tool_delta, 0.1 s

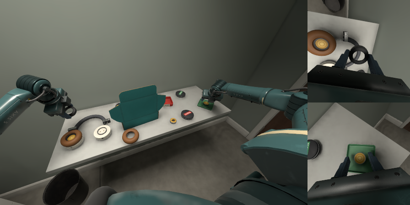R 381 453 610, 16 82 55, 96 0 -29, 55. L -427 363 398, -15 91 40, -21 -42 88, 55. Base. Head -23 38. Camera 499, 0 61 79, 100 0 0

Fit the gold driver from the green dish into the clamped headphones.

R493500514500500500500 L500500500500500500491
